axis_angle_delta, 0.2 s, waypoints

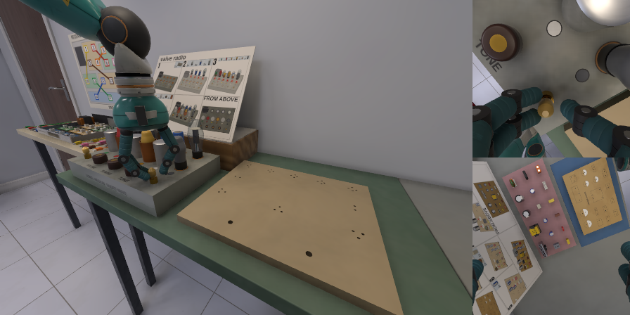R 297 -365 333, 0 1 -100, 0 100 1, 126, tips 0 -75 146, 12 74 147, -12 74 147. L 255 429 69, 1 0 -100, 96 -27 1, 17, tips 0 17 146, 12 -17 147, -12 -17 147. Base. Head 49 23. Camera 169 70 234, 61 69 -39, 75 -66 0

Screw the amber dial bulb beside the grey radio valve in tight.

right position: 0.0 0.0 0.0
left position: -0.1 0.2 0.0; rotation: 0.00 0.00 1.00 26.5; gripper: 1.8; thumb: 0.0 0.1 0.0; index: 0.0 0.0 0.0; middle: 0.0 0.0 0.0
